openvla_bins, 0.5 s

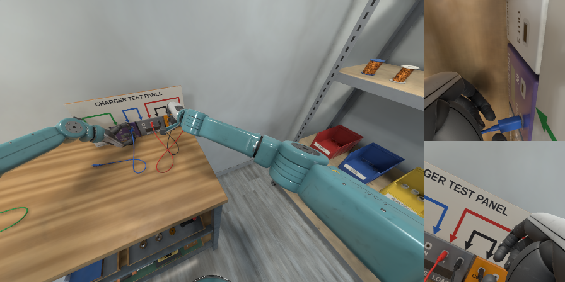R -178 -86 596, -48 33 81, -23 -94 25, 11, tips 17 28 106, 17 65 108, 7 43 74. L -358 -48 648, 51 -51 69, -8 -83 -55, 11, tips 17 -29 106, 18 -65 108, 6 -43 75. Base. Head 0 43. Camera 471, 0 -73 -68

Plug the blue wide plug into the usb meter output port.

128 128 128 128 128 128 30 128 128 128 128 128 128 128 128 128 128 128 128 128 128 128 2 129 124 128 129 136 128 128 128 128 128 128 128 128 128
